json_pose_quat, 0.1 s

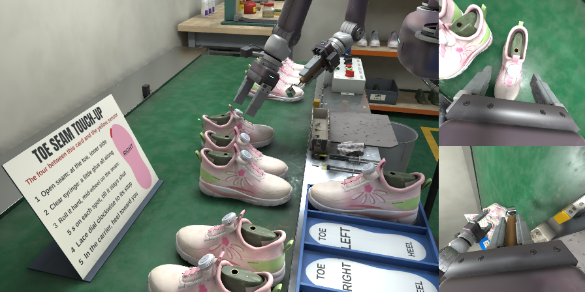R 413 -233 128, 49 63 -60, -37 -47 -80, 22. L 515 59 113, 37 34 -86, 68 -74 0, 84. Base. Camera 149 1017 512, 38 -81 -46, -91 -42 0
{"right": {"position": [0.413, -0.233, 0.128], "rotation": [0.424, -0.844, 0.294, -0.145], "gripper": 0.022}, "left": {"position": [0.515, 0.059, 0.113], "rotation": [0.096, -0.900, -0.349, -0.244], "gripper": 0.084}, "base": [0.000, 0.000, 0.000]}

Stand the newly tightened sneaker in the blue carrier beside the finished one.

{"right": {"rotation": [0.425, -0.844, 0.294, -0.145], "gripper": 0.012}, "left": {"position": [0.522, 0.065, 0.097], "rotation": [0.072, -0.915, -0.347, -0.195]}}
